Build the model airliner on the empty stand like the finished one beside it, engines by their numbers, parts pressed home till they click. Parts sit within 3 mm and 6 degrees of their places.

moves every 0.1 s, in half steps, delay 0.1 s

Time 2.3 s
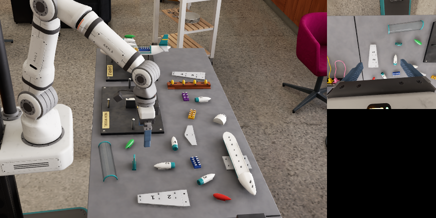C533 R495703521501600500480500598110e418604554

hold
R500496500
R500484500e500484500
R500468500e500466500
R500452500e500454500
R500444500e497454502
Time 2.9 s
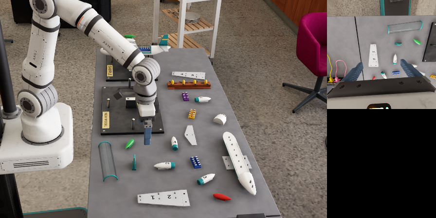C533 R495700521501600500480500598110e417601554

R500448500e497456502
R500456500e500458500
R500458500e500458500
R500458500e500458500
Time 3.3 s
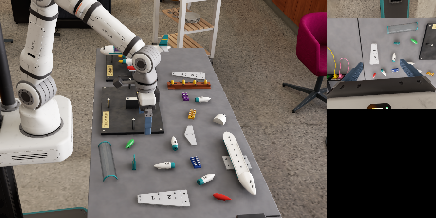C533 R495689521501600500480500598110e417592554

R498458501e500458500
R500460500e500458500
R500462500e502458499
R500472500e506460498
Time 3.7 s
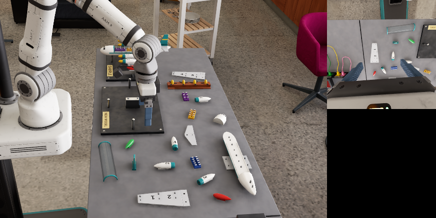C533 R495681521501600500480500598110e417583554

R500486500e506476498
hold
hold
hold
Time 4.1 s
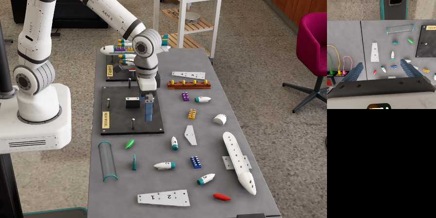C533 R495677521501600500480500598110e418578554

hold
B501500499
B507500493
B517500481
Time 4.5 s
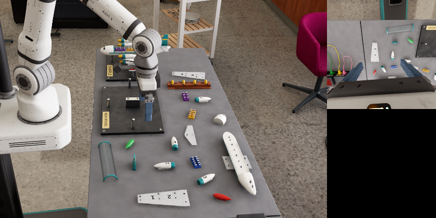C533 R495677521501600500480500598110e418578554

B525499469
R504502499 B526500465
R499500498 B519500469
hold
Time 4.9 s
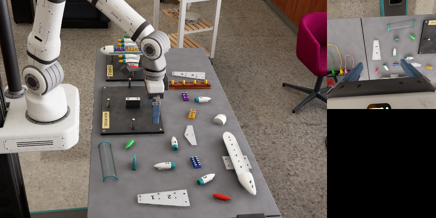C533 R502677517500600500484500599110e426578554

hold
R497498500
hold
R501500502
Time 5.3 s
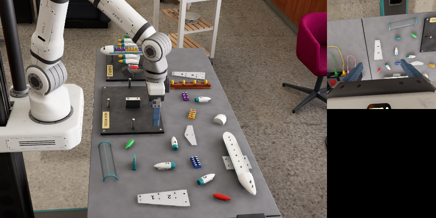C533 R502677515501600500487500599110e427578553

hold
hold
hold
R519494509500490500460 B500500500
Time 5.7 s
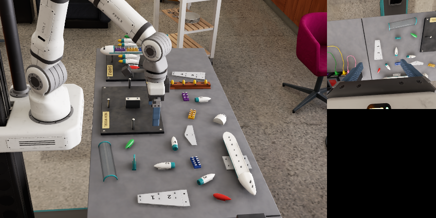C533 R502677515501600500487500599110e427578554

R541490520500478500500
R570490536500464500500
R593492547500452500500
R611494556500440500500
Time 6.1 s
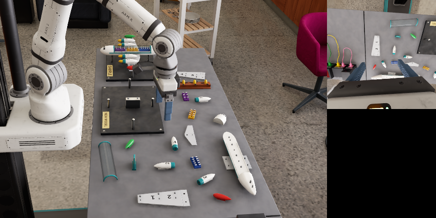C533 R512676520501600500470500595090e432579553

R620496561500432500500
R624498563502430499500
R624500563502430499500
R625504561502430499500
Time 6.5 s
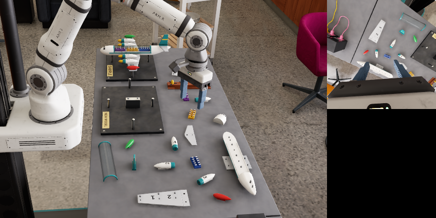C533 R536675532500600500430500571070e448585554

R626510562500432500500
R622526560500436500500
R616544559502440499500
R606568552502446499500
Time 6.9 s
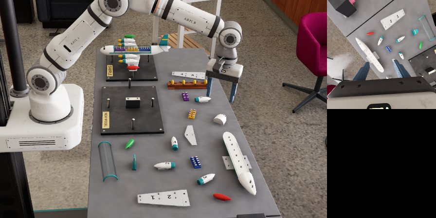C533 R561678545499600500405499531070e469598557

R595586547500454497500
R581606538500464497500
R567618531500472497500
R551628523502480499500
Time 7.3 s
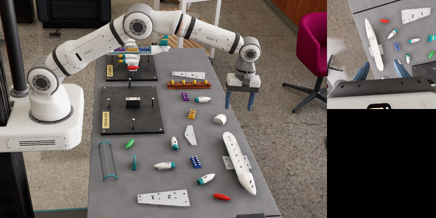C533 R580697555500600500400500501070e487618560

R540632518500484500500
R531636512499488498500
R523636508499492498500
R515630507500496497500
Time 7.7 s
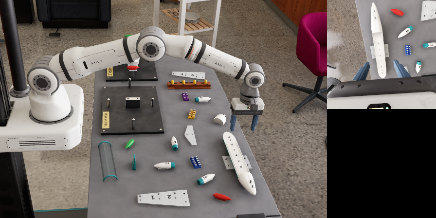C533 R588724558500600500401500490070e497638562

R508620504
R504598502502498499500
R501574502
R502538499
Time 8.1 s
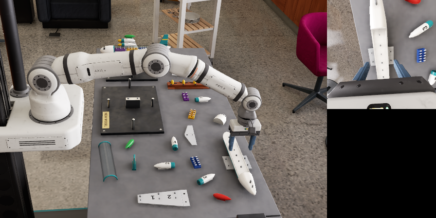C533 R589747559500600500401500488070e502653562

R500512500
hold
hold
hold
hold
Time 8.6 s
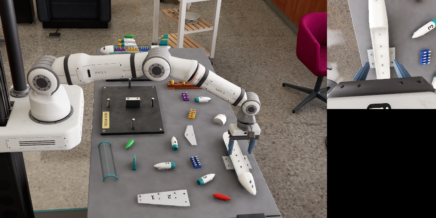C533 R590750559500600500401500488070e503657562

hold
R497514500
R497530500
R498544501498500501500
R498546501
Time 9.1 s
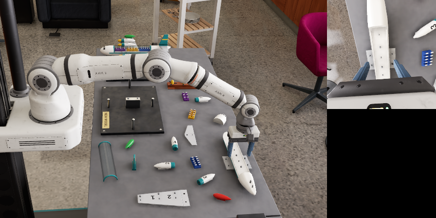C533 R589754559500600500401500488070e503658562

R498540501
R500530500500500500460
R500514500500500500460
R500504500500500500460
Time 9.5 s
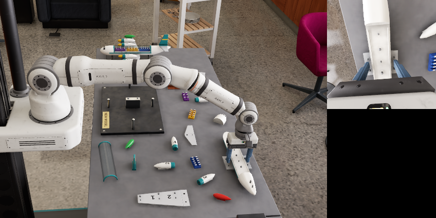C533 R589761559500600500401500488070e504665562

R500498500500500497460
R500500500502500499460
R500500500500500500490
R500500500500500500490
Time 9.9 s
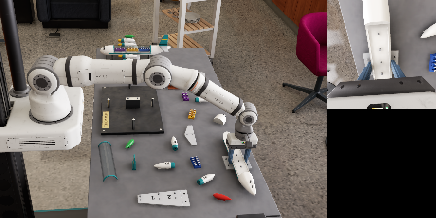C533 R589761559500600500401500488053e504665562

R500500500500500500490
hold
hold
hold
hold
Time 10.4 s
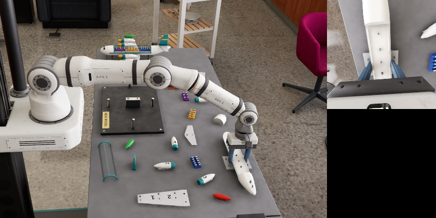C533 R589761559500600500401500488053e504665562

R497480502
R492456506500498500500
R474430519500492497500
R448422535500486500500
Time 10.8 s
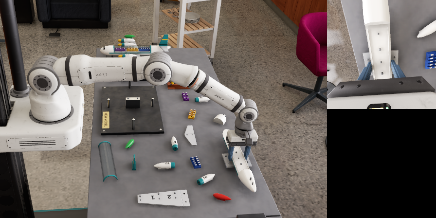C533 R588756560500600500401500487053e504661563

R421428552500478500500
R405442563500470500500
R394458571500466500500
R390470574500464503500
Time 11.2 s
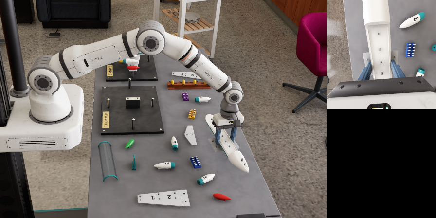C533 R572744571501600500405501470053e496635568

R387480576500460503500
R389484575501458502500
R386488574500456500500
R388492573500456500500
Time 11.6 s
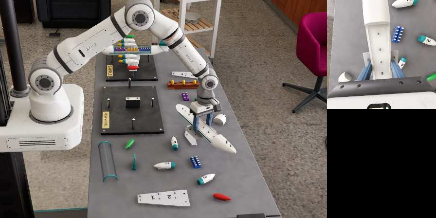C533 R550740586501600500417501444053e485617576

R389496575500454500500
R389498575501452502500
R387498576500450503500
R387498576500450503500
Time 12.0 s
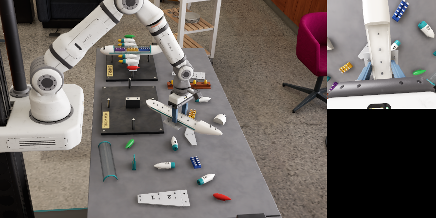C533 R527740601501600500440500420053e475606585

R389498575500448500500
R389498575500446500500
R389498575501446502500
R392500575501448502500
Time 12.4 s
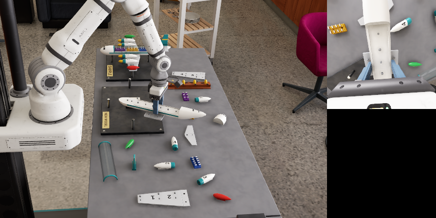C533 R504740617501600499473500404053e464600595

R401500568501452502500
R414502559500458500500
R439504542500468500500
R460506526501480502500
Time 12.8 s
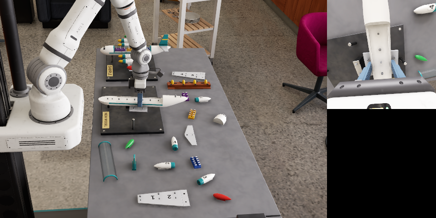C533 R484740630501600499506499400053e454597605

R483504514
R496502505500498500500
hold
hold
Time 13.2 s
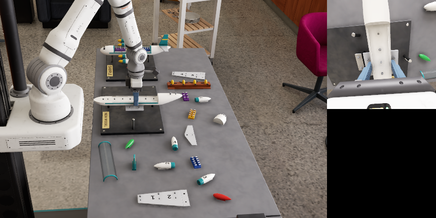C533 R481741632500600500512500401053e452597608

hold
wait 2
R496500522
R494502546
R491504570
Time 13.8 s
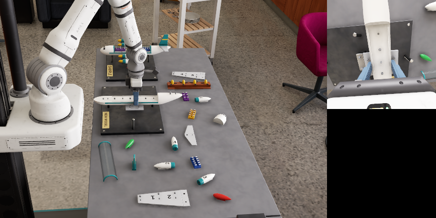C533 R480741635500600500512500401053e452598609

R489504581
R491504570
R493502552
R497502527
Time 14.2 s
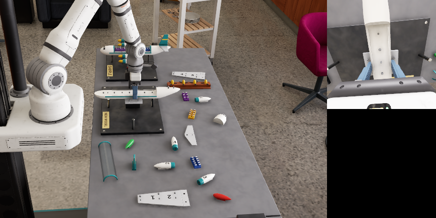C533 R478743650500600499512499401053e450601617

R500502510
R499504498
R500504497
R499504498
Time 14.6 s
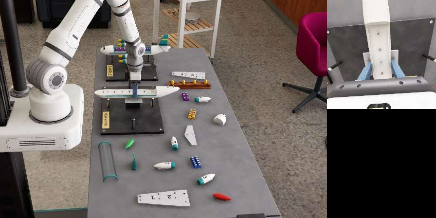C533 R478744652500600500512500401053e450603619

R500504500
R500504500
R500504500
R502508499
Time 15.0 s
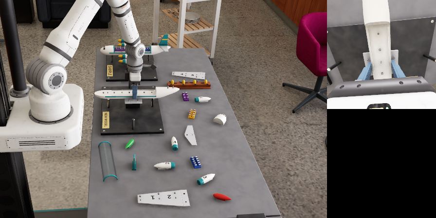C533 R478745652500600500512500401053e450603619

R502510499
hold
hold
hold
R502512499
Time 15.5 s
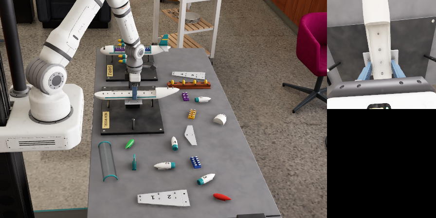C533 R478746652500600500512500401053e450604620

R502520499
R502526499
R502532499
hold
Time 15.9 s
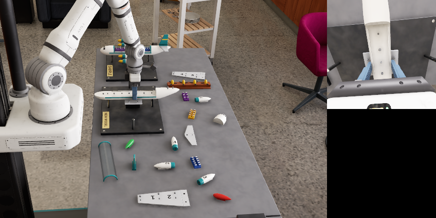C533 R478746652500600500512500401053e451604620

hold
R502520499
R502512499
R502510499
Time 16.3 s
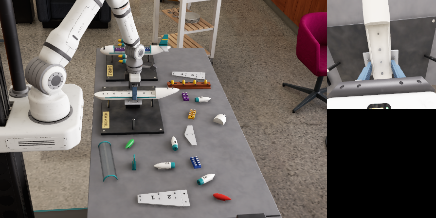C533 R478746652500600500512500401053e451605620

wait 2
R502502499
R502496499
R502494499
hold
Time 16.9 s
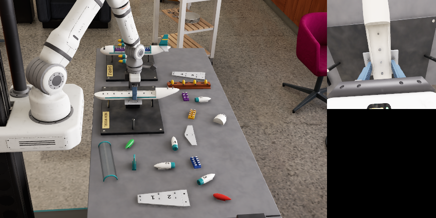C533 R478746652500600500512500401053e450604620

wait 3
R502496499500500500511
hold
hold
R502496499
hold
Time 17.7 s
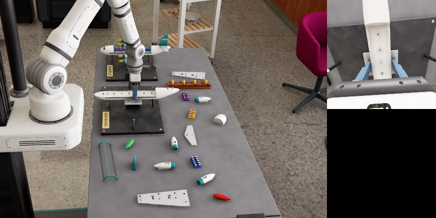C533 R478745652500600500512500401064e450604620

hold
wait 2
R499480498500500500532
R503460490500504500500
R517456458502522499500
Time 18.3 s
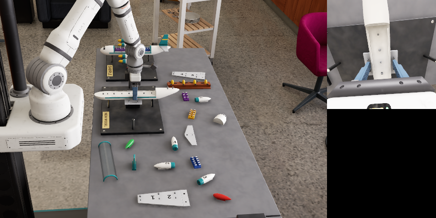C533 R478744652500600499512499401064e450603619

R530468422500544500500
R541480392500562500500
R544488380500572500500
R546492376500580500500
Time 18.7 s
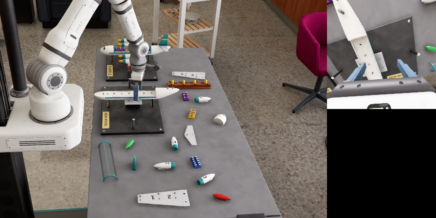C533 R484737638500600500485500401096e451597608

R549494376500584500500
R549494376498584501500
R547496377497584500500
R547498380497586500500
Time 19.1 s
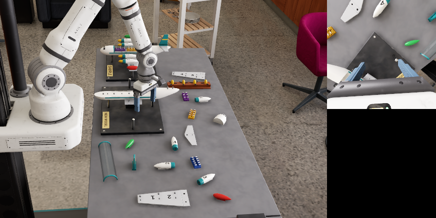C533 R493736613500600501434500425096e457594593

R545498381499586498500
R545500381499586498500
R547500380497586500500
R549500379498586501500
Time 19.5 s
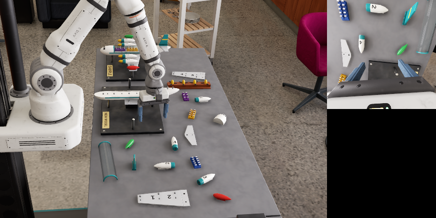C533 R503735588500600501403500476096e462593579

R549502379498586501500
R549504376499586498500
R549508376497584500500
R551510375497582500500
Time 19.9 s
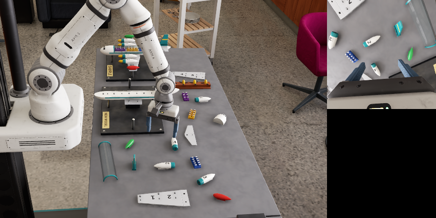C533 R512736564500600501407500536096e466596564

R549514376497578500500
R549518376499574498500
R547524377500572500500
R549536379500566500500
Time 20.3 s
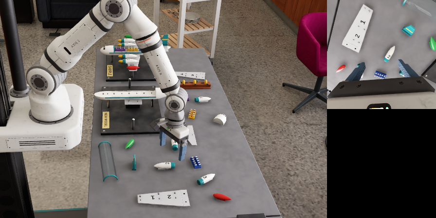C533 R522738538500600500440500580096e472602550

R545546384497560500500
R537558404497548500500
R528566426497536500500
R517564456499520498500
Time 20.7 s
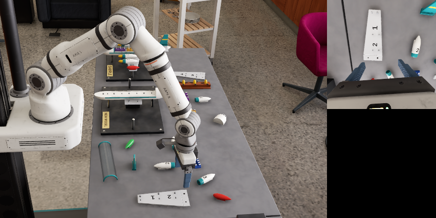C533 R531747515500600500478500598096e479614536

R509552479499508498500
R504528495500502500500
hold
hold
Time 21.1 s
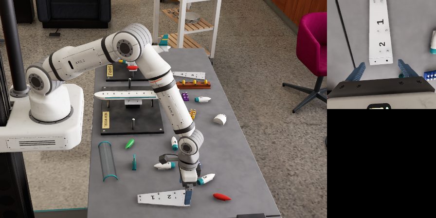C533 R533758509500600500488500599096e483624531

hold
hold
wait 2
R500516500
R500530497
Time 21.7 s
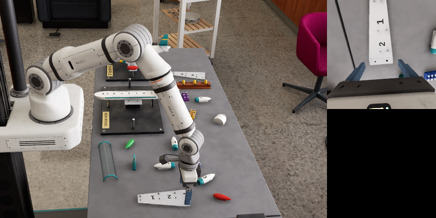C533 R534758509500600500488500599096e483624531

R500536497
R500528497499500498460
R500516500499500498460
R498506501500500500460
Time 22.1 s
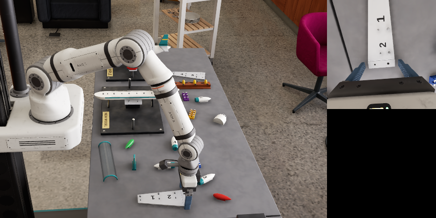C533 R534764508500600500488500599095e485628530

R500500500500500500460
R500498500500500500490
R500498500500500500490
R500498500500500500490
hold
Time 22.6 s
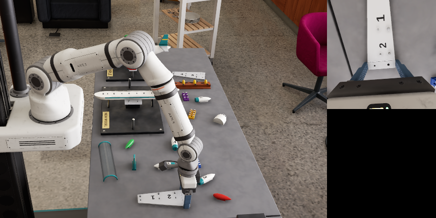C533 R534764509500600500488500599079e486629530

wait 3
R500478503
R501452512500498500500
R508430539500490500500
R510422569501482502500
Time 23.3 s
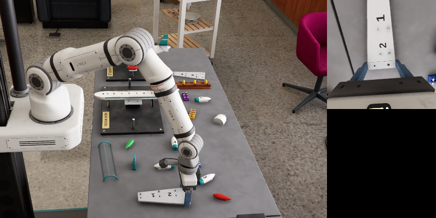C533 R534760509501600500488500599079e484625531

R513428601501474502500
R511440622500468500500
R505454634500464500500
R500462638500464500500
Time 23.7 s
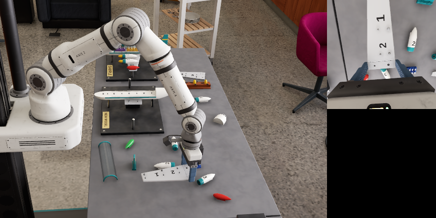C533 R536746528501600500471500596079e481614544

R491470639501462502500
R484476639501460502500
R474482639501460502500
R469486638500458500500
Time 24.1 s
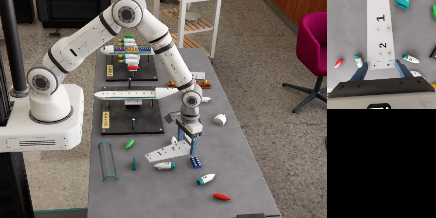C533 R535740556500600499447501585079e478607561

R460488637502458499500
R452490633503458500500
R443492630501458502500
R436494627501456502500
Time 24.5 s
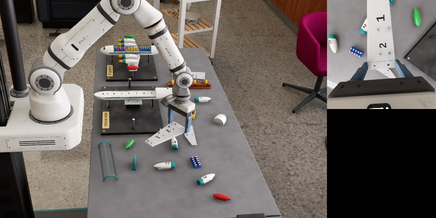C533 R527737584501600500424501565079e473603576

R429494625500456500500
R422496618501456502500
R413498612501454502500
R408500608501454502500
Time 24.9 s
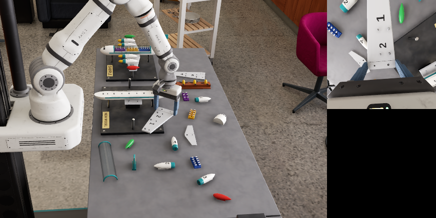C533 R513736610500600500408501539079e466599591

R399502602500454500500
R394508593500456500500
R398516578501458502500
R409524563501464502500
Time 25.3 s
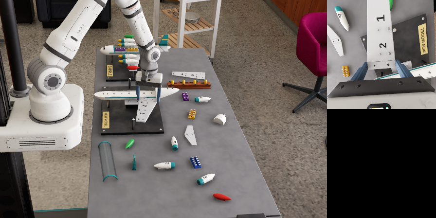C533 R492737631501600499400501507079e455597604

R438532540501476502500
R465534520501486502500
R487522507
R497508502
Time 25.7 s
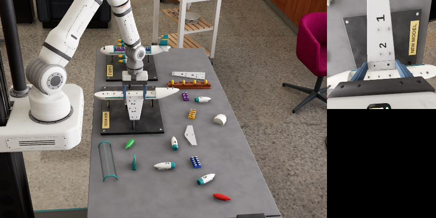C533 R479743640500600500401500488079e451600613

hold
hold
hold
hold
